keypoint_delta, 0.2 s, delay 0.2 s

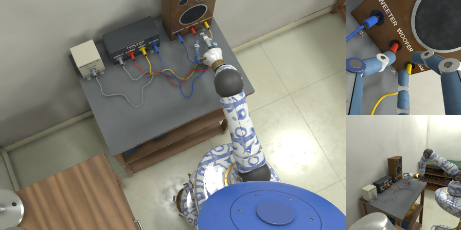R 131 1488 791, -41 20 89, 74 -49 46, 27, tips 0 -22 147, 19 11 147, -18 11 147. Base. Camera 1570, 0 96 29, 100 0 0

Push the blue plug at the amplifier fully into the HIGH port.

R409498460496503498502498503t500499499i500500500m500500500 B500500500
